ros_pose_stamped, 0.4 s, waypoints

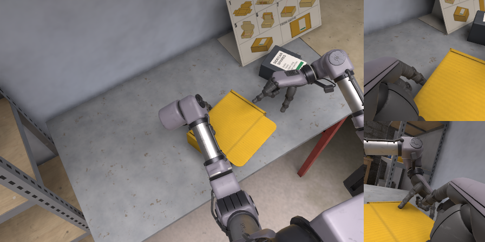R 493 -113 139, -14 60 -79, 44 75 49, 70, tips 15 -12 123, 26 103 125, 5 43 75, -11 40 66, -27 38 59. L 552 75 75, -32 -46 -83, -94 28 21, 66, tips 16 8 124, 25 -101 125, 5 -44 75, -11 -40 66, -27 -38 59. Base. Camera 52 306 1028, 49 -13 -86, -38 -92 -8
right_pose: {position: {x: 0.4928, y: -0.1132, z: 0.1386}, orientation: {x: -0.193, y: -0.926, z: -0.294, w: 0.139}}
right_gripper: {position: 0.0705}
right_thumb: {thumb_x: 0.0151, thumb_y: -0.0121, thumb_z: 0.1228}
right_index: {index_x: 0.0257, index_y: 0.1034, index_z: 0.1251}
right_middle: {middle_x: 0.0050, middle_y: 0.0433, middle_z: 0.0746}
right_ring: {ring_x: -0.0113, ring_y: 0.0401, ring_z: 0.0659}
right_little: {little_x: -0.0270, little_y: 0.0375, little_z: 0.0594}
left_pose: {position: {x: 0.5522, y: 0.0751, z: 0.0751}, orientation: {x: 0.596, y: -0.749, z: 0.084, w: 0.279}}
left_gripper: {position: 0.0655}
left_thumb: {thumb_x: 0.0162, thumb_y: 0.0084, thumb_z: 0.1242}
left_index: {index_x: 0.0254, index_y: -0.1007, index_z: 0.1254}
left_middle: {middle_x: 0.0050, middle_y: -0.0436, middle_z: 0.0748}
left_ring: {ring_x: -0.0113, ring_y: -0.0400, ring_z: 0.0658}
left_little: {little_x: -0.0271, little_y: -0.0378, little_z: 0.0593}
base: {forward: 0.0000, left: 0.0000, turn_left: 0.000}

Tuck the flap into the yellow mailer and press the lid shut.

right_pose: {position: {x: 0.4493, y: -0.1016, z: 0.1346}, orientation: {x: -0.307, y: -0.890, z: -0.248, w: 0.229}}
right_gripper: {position: 0.0707}
right_thumb: {thumb_x: 0.0152, thumb_y: -0.0123, thumb_z: 0.1228}
right_index: {index_x: 0.0260, index_y: 0.1050, index_z: 0.1246}
right_middle: {middle_x: 0.0050, middle_y: 0.0436, middle_z: 0.0739}
right_ring: {ring_x: -0.0113, ring_y: 0.0401, ring_z: 0.0660}
right_little: {little_x: -0.0270, little_y: 0.0375, little_z: 0.0595}
left_pose: {position: {x: 0.5502, y: 0.0749, z: 0.0722}, orientation: {x: 0.595, y: -0.749, z: 0.086, w: 0.276}}
left_gripper: {position: 0.0629}
left_thumb: {thumb_x: 0.0132, thumb_y: 0.0064, thumb_z: 0.1252}
left_index: {index_x: 0.0256, index_y: -0.0994, index_z: 0.1255}
left_middle: {middle_x: 0.0050, middle_y: -0.0436, middle_z: 0.0747}
left_ring: {ring_x: -0.0113, ring_y: -0.0400, ring_z: 0.0659}
left_little: {little_x: -0.0271, little_y: -0.0378, little_z: 0.0594}
base: {forward: 0.0007, left: -0.0002, turn_left: 0.000}
